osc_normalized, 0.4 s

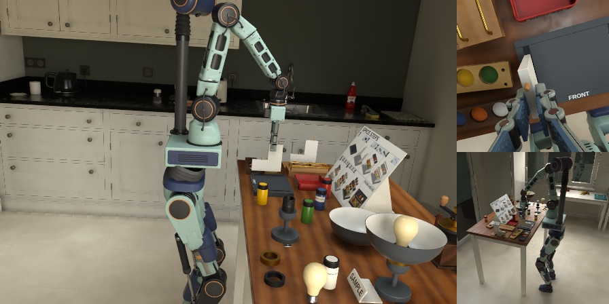R 331 74 157, 0 0 -100, -2 -100 0, 11. Base. Camera 41 -1599 624, 5 96 -29, 100 -4 6

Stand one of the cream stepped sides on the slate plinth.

[0.072, -0.002, -0.073, 0.000, 0.000, 0.000, 1.00, 0.000, 0.000, 0.000]
